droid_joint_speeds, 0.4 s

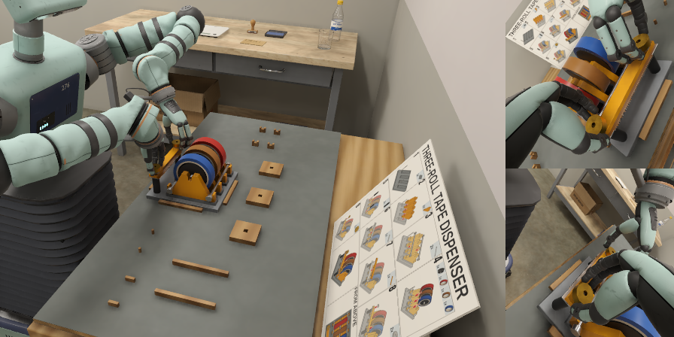R joints 99 66 -73 116 133 -64 -15, 446 -64 99, 0 0 -100, -14 99 0, 30, tips 12 18 104, 20 60 105, 6 61 105. L joints 115 64 -87 137 85 -82 110, 447 66 98, 0 1 -100, -93 37 0, 30, tips 13 -18 105, 20 -61 106, 5 -60 105. Torso joints 134. Base. Camera 853 -788 621, -18 82 -54, 97 25 5

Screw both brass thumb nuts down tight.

[-0.01, -0.01, 0.01, -0.02, 0.06, -0.04, -0.08, 0.62, 0.000, 0.000, 0.000, 0.000, 0.000, 0.000, 0.000, 0.000, 0.000, 0.01, -0.01, -0.01, 0.00, 0.00, -0.03, 0.07, 0.62, 0.000, 0.000, 0.000, 0.000, 0.000, 0.000, 0.000, 0.000, 0.000, 0.000, 0.000, 0.000, 0.000]
